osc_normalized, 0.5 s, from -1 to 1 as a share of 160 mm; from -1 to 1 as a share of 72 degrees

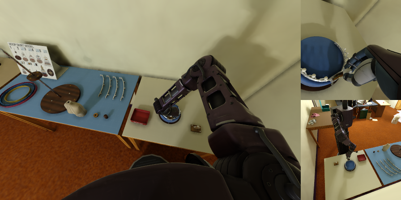R 400 -206 116, 0 0 -100, 12 -99 0, 7, tips 12 28 104, 20 48 105, 5 49 105, -9 36 47, -18 35 43. Base. Head -10 56. Camera 121 -16 753, 55 -9 -83, -17 -99 0

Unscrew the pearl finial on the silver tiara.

[0.000, -0.002, -0.004, 0.000, 0.002, -0.100, 0.71, 0.000, -0.088, 0.024, 0.009, 0.057, 0.014, 0.003, 0.059, 0.020, 0.000, 0.000, 0.000, 0.000, 0.000, 0.000, 0.000, 0.000, 0.000, 0.000, 0.000]
